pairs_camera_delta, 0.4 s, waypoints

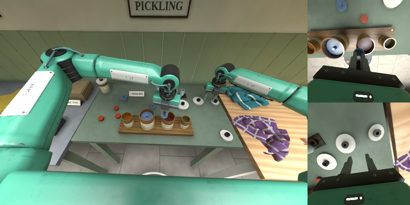R 375 -27 698, 0 67 75, 97 19 -17, 42. L 55 51 517, -1 67 74, 97 20 -17, 13. Base. Camera 586, 0 -67 -74

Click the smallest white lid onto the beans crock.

R: position x=+88 y=-10 z=+42 rotation rx=+0.2 ry=+0.2 rz=-0.2 | L: position x=+113 y=+11 z=+24 rotation rx=+0.1 ry=+0.3 rz=-0.2 grip=-4 | base forward=+0 left=+0 turn_left=+0.0
